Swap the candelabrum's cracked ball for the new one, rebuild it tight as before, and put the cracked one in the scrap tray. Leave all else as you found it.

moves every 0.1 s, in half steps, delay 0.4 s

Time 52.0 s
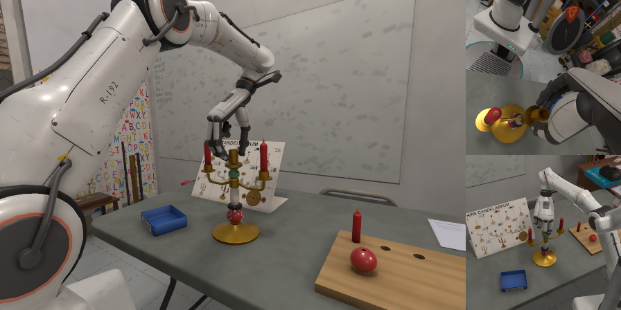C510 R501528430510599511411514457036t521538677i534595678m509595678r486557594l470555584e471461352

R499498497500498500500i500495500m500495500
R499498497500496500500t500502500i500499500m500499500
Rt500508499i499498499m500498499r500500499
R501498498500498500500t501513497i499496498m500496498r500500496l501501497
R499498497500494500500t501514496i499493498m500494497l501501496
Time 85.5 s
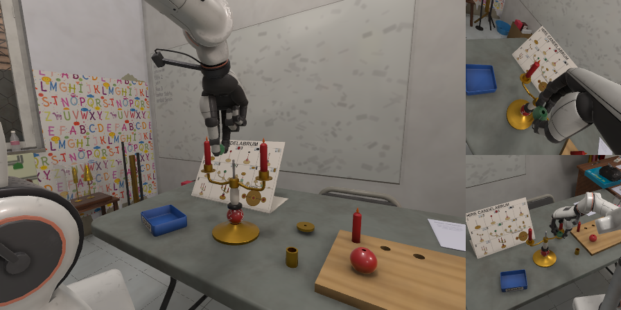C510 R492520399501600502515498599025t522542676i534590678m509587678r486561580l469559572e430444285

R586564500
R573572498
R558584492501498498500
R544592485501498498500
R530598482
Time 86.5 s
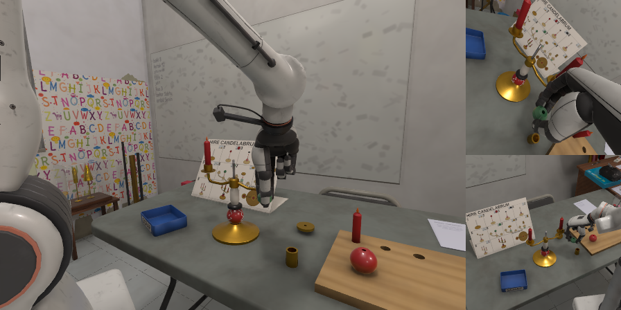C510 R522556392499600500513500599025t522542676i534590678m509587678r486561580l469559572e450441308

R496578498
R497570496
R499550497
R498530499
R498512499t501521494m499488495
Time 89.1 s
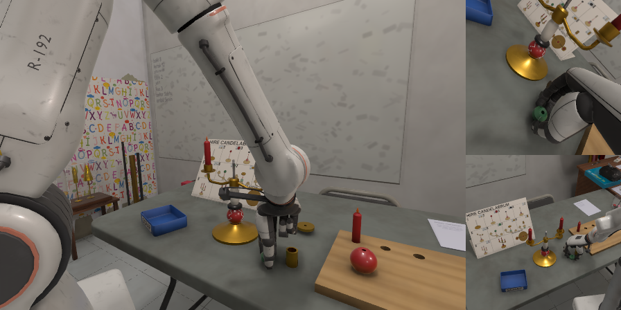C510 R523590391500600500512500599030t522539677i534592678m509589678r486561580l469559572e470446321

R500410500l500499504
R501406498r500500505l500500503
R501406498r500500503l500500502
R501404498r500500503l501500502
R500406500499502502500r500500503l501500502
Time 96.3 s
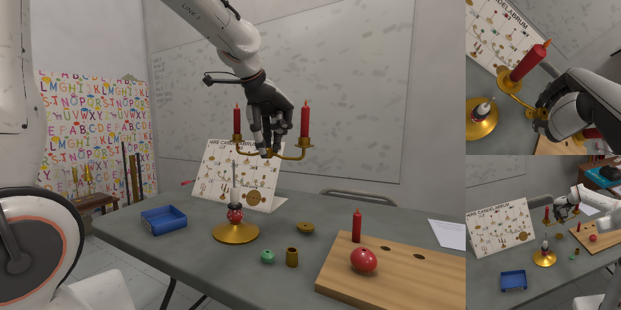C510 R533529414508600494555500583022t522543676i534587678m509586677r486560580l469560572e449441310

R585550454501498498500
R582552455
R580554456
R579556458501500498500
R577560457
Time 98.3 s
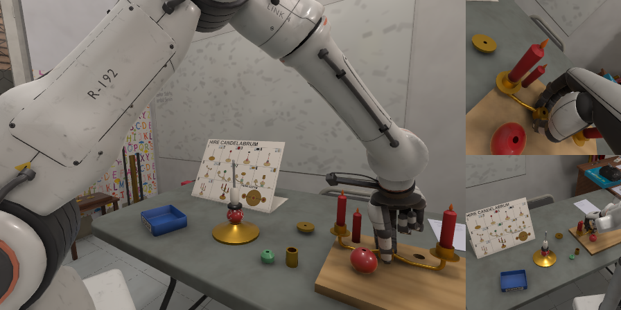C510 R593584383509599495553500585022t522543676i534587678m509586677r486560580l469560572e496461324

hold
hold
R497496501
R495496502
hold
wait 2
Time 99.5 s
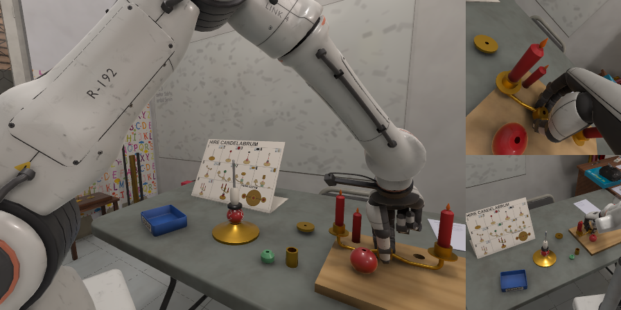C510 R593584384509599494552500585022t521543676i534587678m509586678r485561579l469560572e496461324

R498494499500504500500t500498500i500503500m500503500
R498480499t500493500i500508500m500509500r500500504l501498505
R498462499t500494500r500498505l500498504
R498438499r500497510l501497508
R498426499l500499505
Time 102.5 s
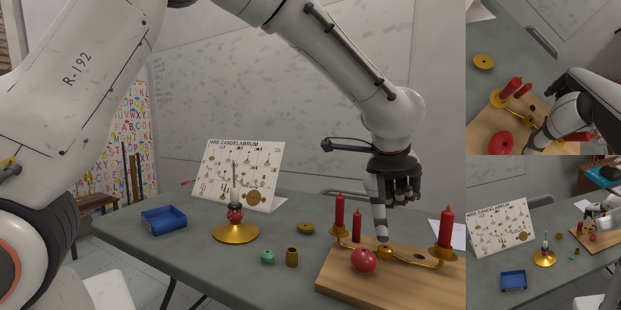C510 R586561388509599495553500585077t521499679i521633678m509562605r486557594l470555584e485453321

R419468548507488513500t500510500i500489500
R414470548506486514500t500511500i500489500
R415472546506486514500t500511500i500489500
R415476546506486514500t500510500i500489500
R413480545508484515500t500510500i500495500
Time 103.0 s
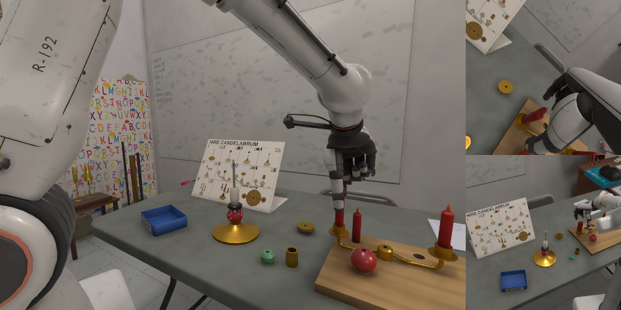C510 R564551401503600499546499589060t521509677i521617678m509562605r486557594l470555584e472447320

R413480545508484515500t500510500i500496500
R412484547508484515500t500500499i500497500
R411488546507484517500t501505499i501489498m500500498r500500498l500500498
R412490544505486516500t500503500i500499500m500500501r500499500l501500500
R409494545506486514500m500500501r500500501l500500501
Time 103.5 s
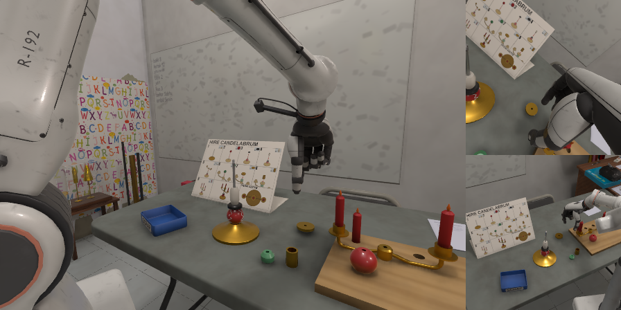C510 R542546413492600504534499594040t521523677i521606678m509562605r486557594l470555584e465445319

R408500542506488514500t500503500i499500500m500500501r500500501l500500501
R411508537504490513500t500502500i500501500
R417514529503490511500t500501500i500501500
R438516519l501500500
R459514510502496505500
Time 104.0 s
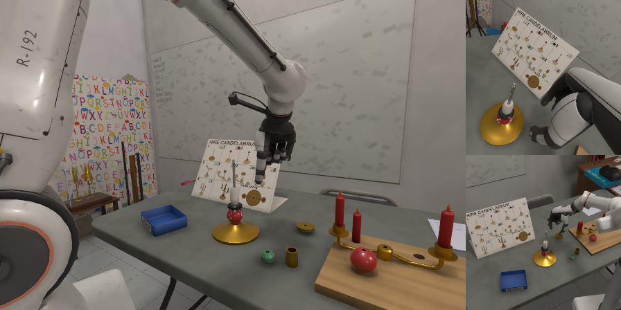C510 R514544427478597507521498598032t522528676i521602678m509562605r486557594l469555585e461444320

R478506502
hold
hold
R501498498502500501500
hold
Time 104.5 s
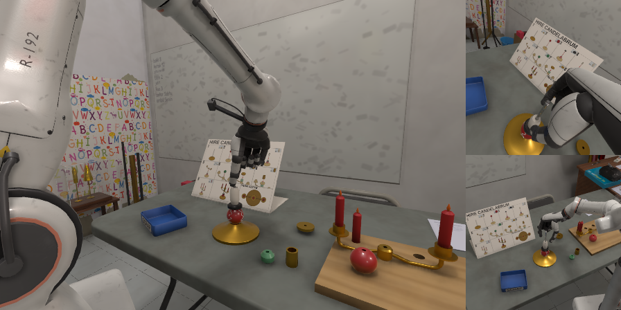C510 R501548431474596506516498599033t521529676i522604678m509562605r486557594l470555584e459444322

hold
hold
hold
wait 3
R500510496t500505500i500495500
R500522496
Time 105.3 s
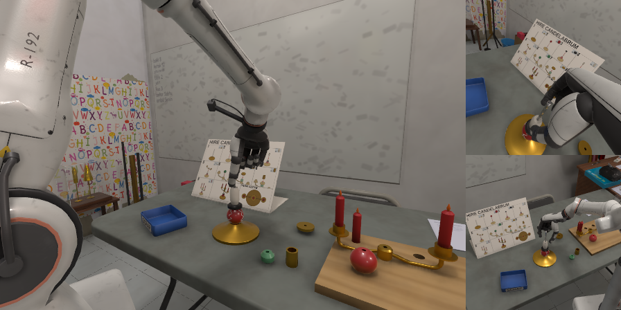C510 R501548431473596507516498599033t521529676i522604678m509562605r486557594l470555584e459444322

R501532498i500495500
R500536500t500503500i500495500
R498540499t500503500i500495500
R499538497t500503500i500495500
R499528497t500504500i500495500
R501516498i500495500
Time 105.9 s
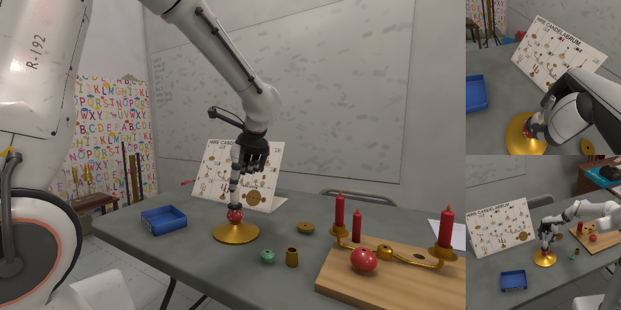C510 R501555431473596507516498599025t522534676i522598678m509561605r486557594l470555584e461445324

Rt500504500i500495500
Rt500504500i500494500
R499498497t500504500i500494500
Rt499504500i500494500
Rt499502500i500496499
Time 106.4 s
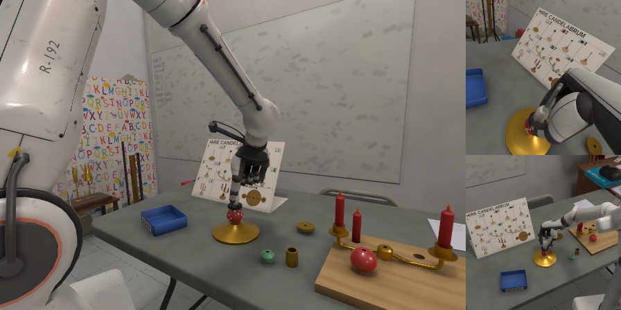C510 R502562431473596507516498599015t522539676i522590678m509562605r486557594l470555584e463446327

Rt500509498i501489497m500500497r500500497l500500498
Rt502516496i503483494m500499495r500500496l501500496
Rt502518494i503481493m500500495r500500496
Rt502520494i504479493m500500495r500500496l501501496
Rm500500495r500500496l501501496
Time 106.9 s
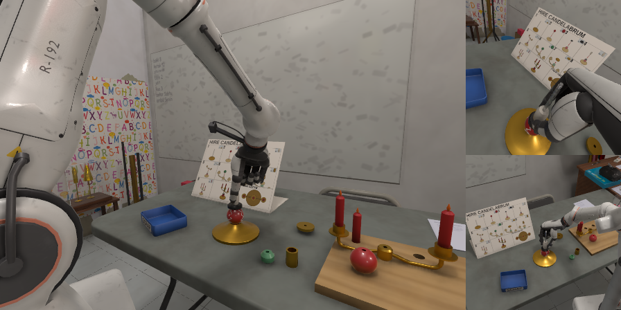C510 R502562431473596507516498599011t521542677i522586679m509562604r486557592l470556583e463446327

R499494497m500500496r500501496
R499474497t502519495m500500496r500501496l500501497
R501452498m500500496r500501496l500501497
R501428498
R500412500i502480493m500500496r500501496l500501497
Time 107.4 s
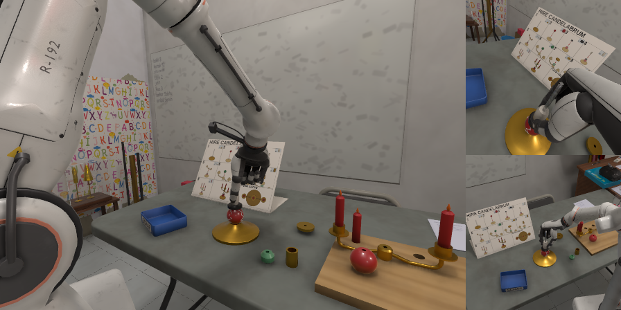C510 R501561431473596507516498599010t521543676i523586679m509562596r486557586l470557577e463446327

R499404497
R499406497t503519495m500501497r499502498l500501498
R501408498
R503410499m500502499r499502499l500501499
R506428497
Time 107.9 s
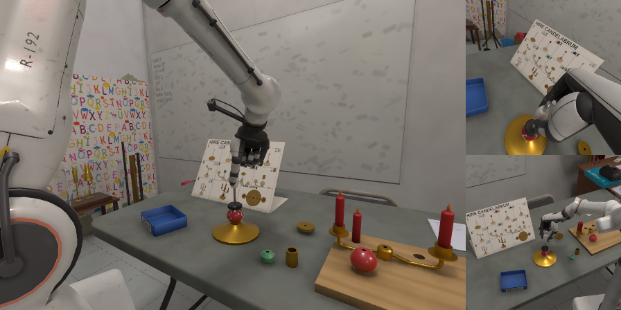C510 R501542431474596507517497599010t521543676i522585678m509562591r486558581l469558573e457443320

R516452495499502502500
R534492491499504502500
R554526488500504500500
R565556484500506500500
R569572484500510500500
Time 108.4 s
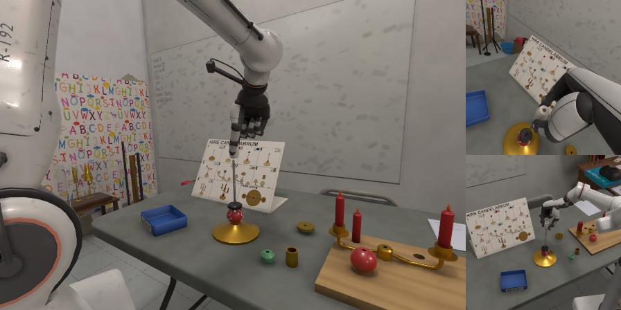C510 R503522431473596507517497598011t522542676i522585678m510564589r485560580l469560572e454442316

R565580484500512500500
R563584483501512498500
R558584485501512498500
R558588485501512498500
R552590487501512498500
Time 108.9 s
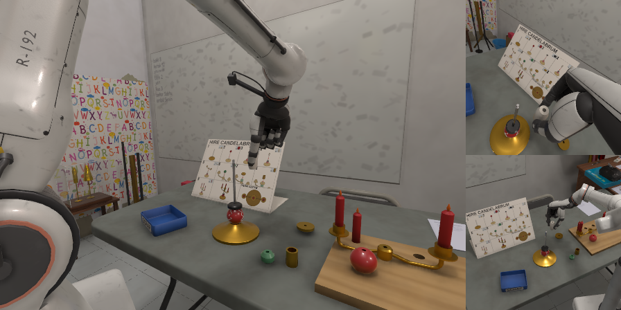C510 R522539427473596509525498597011t522542676i522585678m510564589r485560580l469560572e463445322

R550594486501514498500
R542594488502512496500
R538594488502510496500
R527590492501510498500
R516580495501508498500
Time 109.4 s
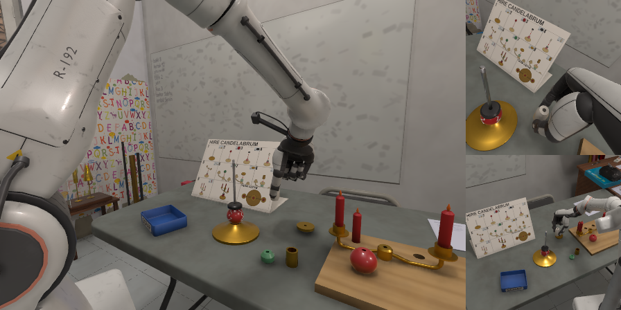C510 R535562425474596511535498594011t522542676i522585678m510564589r485560580l469560572e476451329

R507560495
R502534496
R498512499
hold
hold
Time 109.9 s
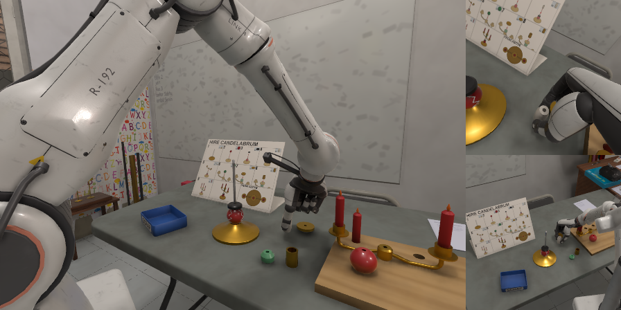C510 R542586423475596513541498591011t522542676i522585678m510564589r485560580l469560572e487459335

R499500497501498498500t502515496i502485495
R499500497500496500500t501505499i501495499
R499498497500498500500t500499500i500501500
Rt500499500i500501500
R498498499500502500500t500498500i500501500
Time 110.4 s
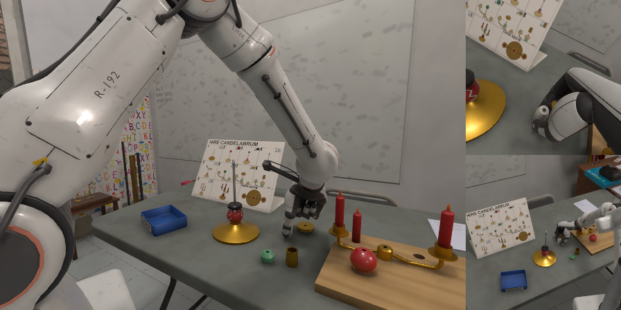C510 R542587423476596514540497591011t522542676i522585678m510564589r485560580l469560572e487459336

R500494500500504500500t500498500i500502500
R498478499t500494500i499507500m500499502r500499502l500499502
R499458497t500489500i499513499m500501505r501496504
R498434499t500486500i500516499m499500507r500498508l501497507
R494418499500496500500t500484500i500517500m500496508r500499506l502496506
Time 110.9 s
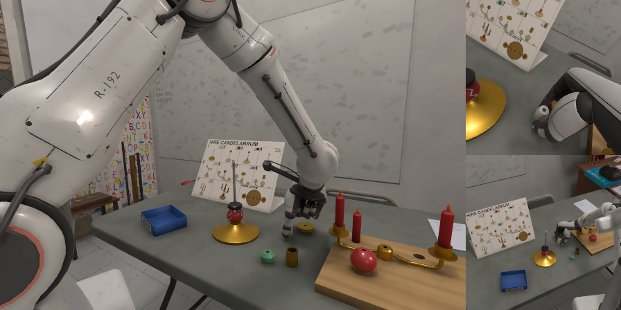C510 R542586423476596514541498591016t522539677i522589679m510564589r485560580l469560572e487459336

R473416504500492500500i500513500m499498510r500500504l501498507
R452424509500488500500t500495500i500507500r500500503l501499505
R429440515499484502500m500501505r500500503l500501504
R414456518499482502500r500500503l501500503
R408470517499482502500r500500503
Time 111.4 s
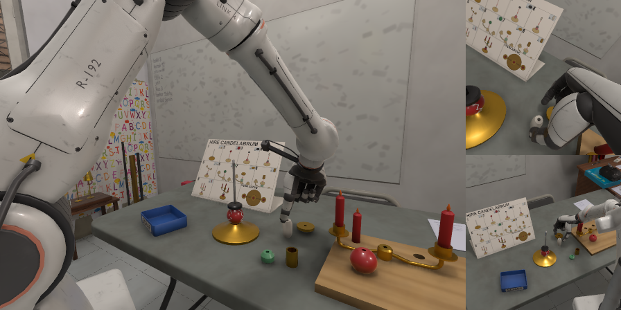C510 R538567424476596514538496592045t522520677i521612678m509561602r486557588l469555581e479453330

R403476517499482502500m500500501r500500503
R406484516499484502500
R414490514499486502500
R434496510501490503500
R456498506501494503500
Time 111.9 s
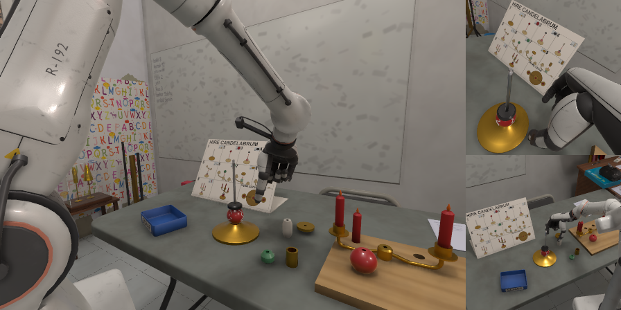C510 R514557429475596509523497597046t522520677i522613678m509562605r486557593l470555585e467447326

R477498501
hold
hold
hold
R501510498t500506500i500495500
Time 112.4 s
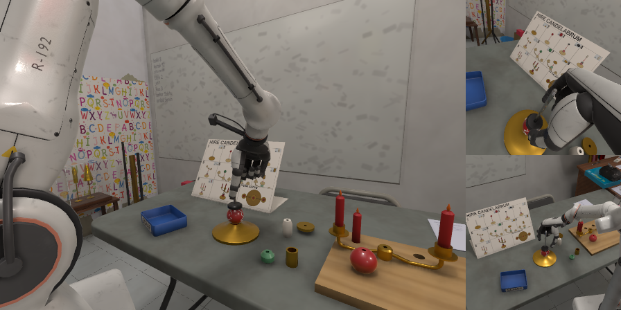C510 R501557431474596507517498599046t522520677i522613678m509562605r486557594l470555585e461445324

R501520498
R499532497i500495500
R499538497t500504500i500495500
R499540497t500504500i500495500
R498536499t500504500i500495500
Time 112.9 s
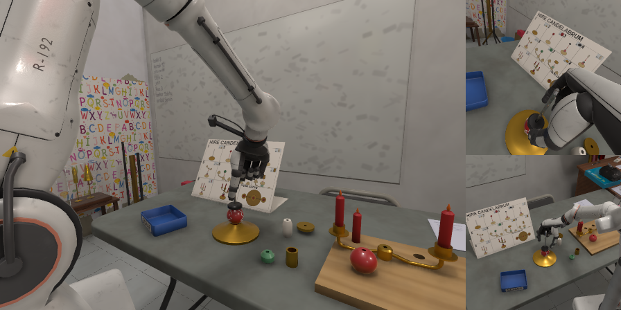C510 R501560431473596507516498599039t522525677i522608678m509562605r486557594l470555585e462446326

R501526498t500505500i500495500
R499518497t500505500i500495500
Rt500504500i500495500
R499500497t500504500i500495500
Rt500504500i500495500
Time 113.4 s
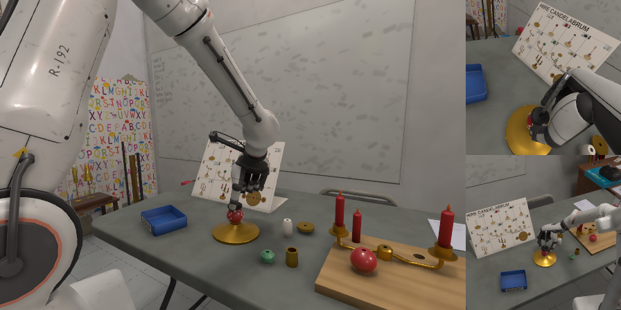C510 R501569431473596507516498599031t522530677i522602678m509562605r486557594l470555585e466448330

Rt500504500i499499500
Rt500506499i500494499m500500499r500500499l500500499
Rt500512497i501487497m500500495r500500496l500500497
Rt501518496i502481495l501500496
Rm500500495r500500496l501501496
Rt502519496i503480495m500500495r500500496l501501496
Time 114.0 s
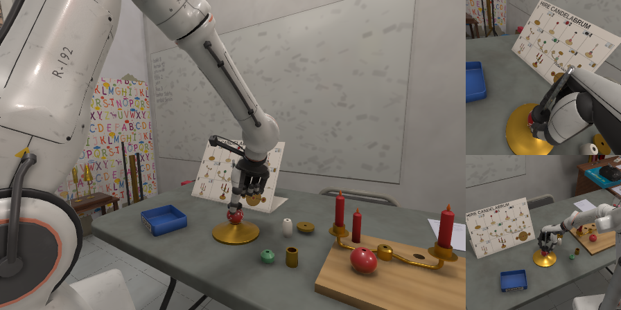C510 R501570431473596507517498599023t522535677i521598678m509562605r486557593l470555584e466448330

Rr500500496l501501496
R499494497m500500496r500501496l501501497
R499476497i502481495m500500496r500501496l500501497
R501452498
R501426498m500500496r499501496l500501497
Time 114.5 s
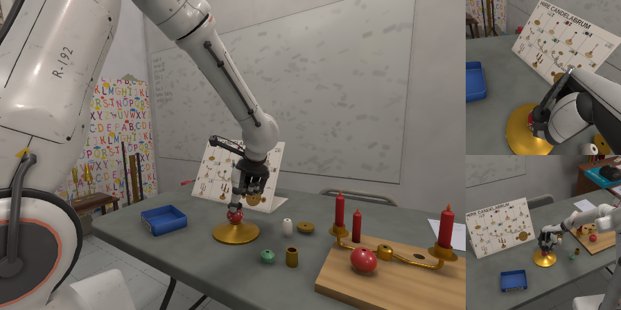C510 R501570431473596507517498599022t521536677i522596678m509562597r486557587l470556578e466448330

R501410498
R499404497t501519495m500501497r499502498l500501498
R501404498
R501404498m500502498r500502499l500501499
R501408498
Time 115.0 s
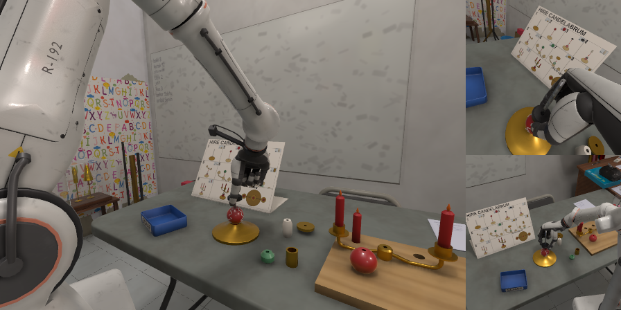C510 R501556431473596507517497599022t522536677i521596678m509562591r486558581l470558574e461445324

R502416496
R507430490
R524458472
R538488452500502500500
R552518435
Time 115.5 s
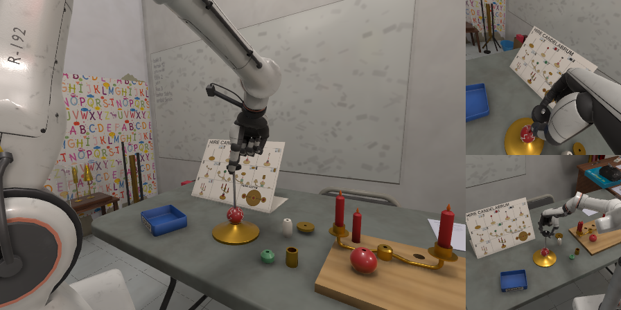C510 R501534431473596508517497599023t521536677i521596678m509564589r486560580l469559572e455442317

R559536425499502502500
R562550424499502502500
R559556425
R556558428498502499500
R554562431498504499500
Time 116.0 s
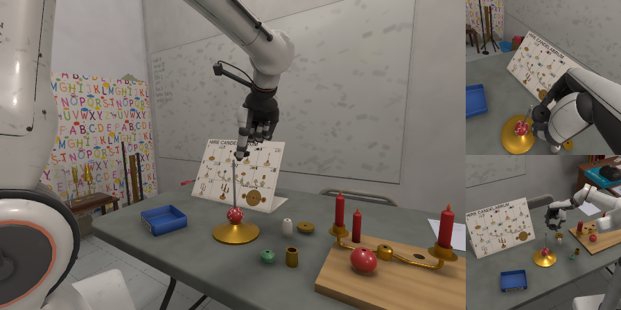C510 R512530418474596508518496598023t521536676i521596678m509564589r486560580l469559572e455442313

R553568433497504501500
R549568437
R545574440498502499500
R538574448
R527560466
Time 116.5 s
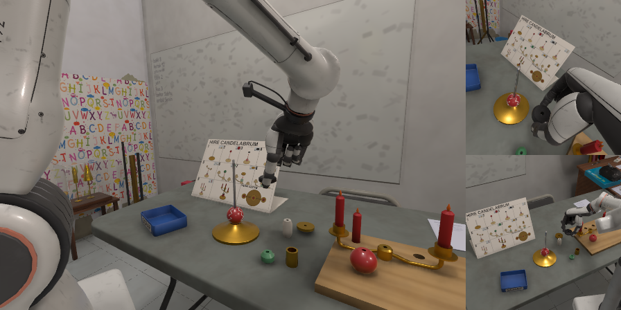C510 R528547399473596509521497598023t521536676i521596678m509564589r486560580l469559572e463443314

R513544484
R503522495
R499506497
hold
hold
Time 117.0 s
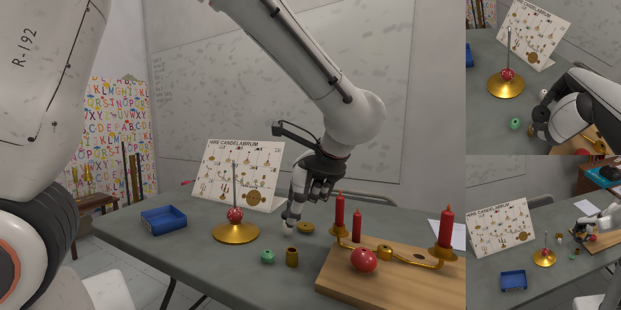C510 R537565388473596509522497598023t521536676i521596678m509564589r486560580l469559572e474447316

hold
hold
R498516499500502500500
R498536499
R496552498
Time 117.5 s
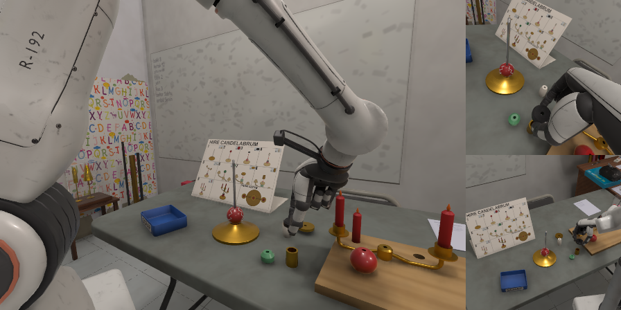C510 R537566387474596508522498598023t521536676i521596678m509564589r486560580l469559572e474447316

R498556499
R499548497
R499534497501500498500
R498516499
hold
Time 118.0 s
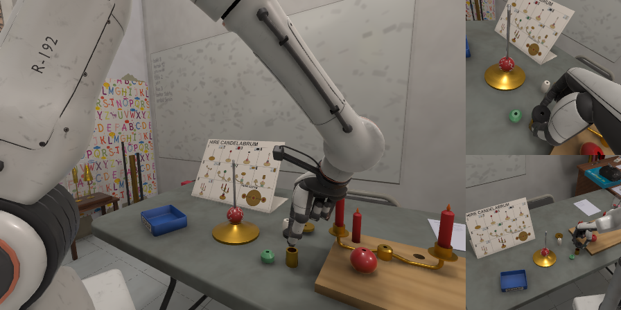C510 R537578387473596508523498597023t521536676i521596678m509564589r486561580l469559572e480450318

hold
hold
R499500497
R499504497
R498508499
R498508499
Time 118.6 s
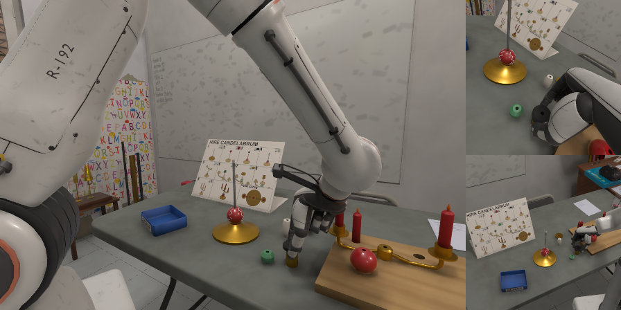C510 R537581387474596509523497597023t521536676i521596678m509564589r486560580l469559572e482451319

R498498499
hold
hold
hold
hold
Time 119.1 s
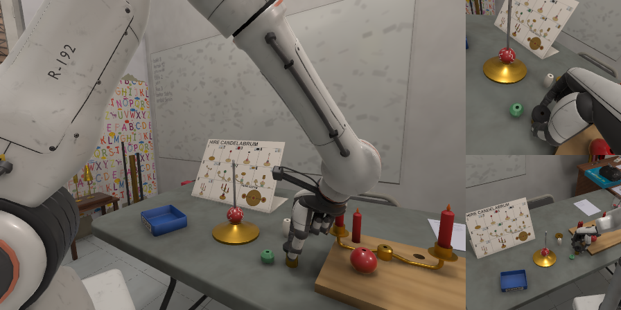C510 R537582387474596509523497597023t521536676i521596678m509564589r486560580l469559572e483451320

hold
Rt501518496
R499498497500498500500t500509498i501491498
R499498497500494500500t500499500i500501500
hold
R500498500500500500500t500499500i500501500
R500498500500504500500t500498500i500502500
Rt500497500i500503500
R498498499t500491500i500509500m500498507r500498505l500500503
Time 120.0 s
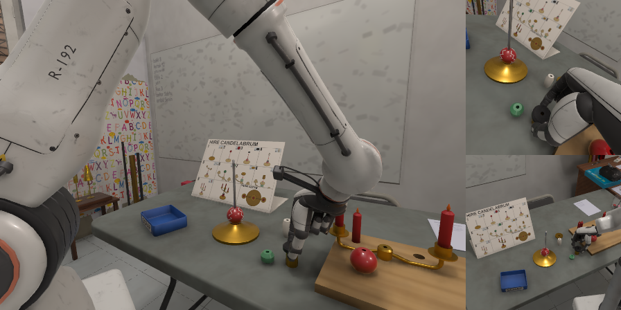C510 R537582387474596508520498598025t521535676i521597678m509564589r486560580l469559572e484452320

R498494499500502500500t500487500i500513500m500499508l501497507
R498478499t500486500i500515500m500499508r500496507l500498505
R498462499m499500508r500499508l501498507
R496446507m499499508l501499506
R489442521500498500500i500501500r500501505l501498504
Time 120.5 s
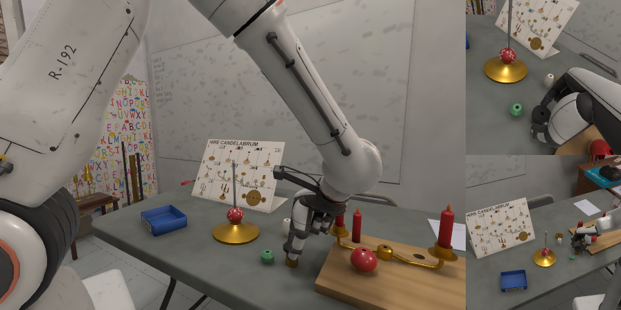C510 R537582387474596508523498597038t521526677i521607678m509563594r486559584l469558576e483451320

R478448547m500500503r500500503l501500502
R468460569500498500500l500500501
R459474582500496500500
R455484582m500500501
R448488581502498501500
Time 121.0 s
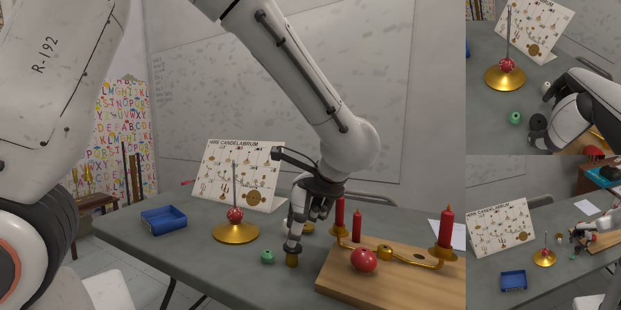C510 R536570391474596508522497597051t521516677i521616678m508562604r486557592l470555583e475448318

R442492580503496499500
R439496574503496499500
R433498569
R430500556503498499500
R429500544
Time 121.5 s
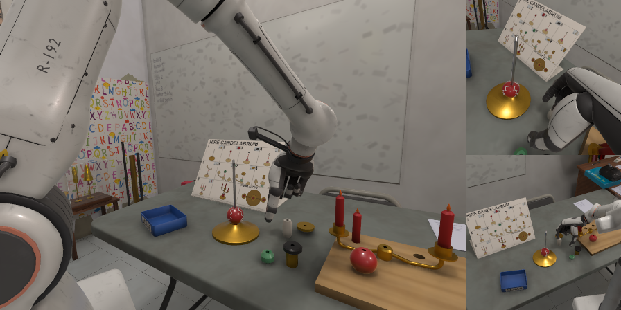C510 R523564413473596507519499598052t521516677i521616678m509562606r486557594l469556584e471448324

R440498528
R460498511
R481498501
hold
hold
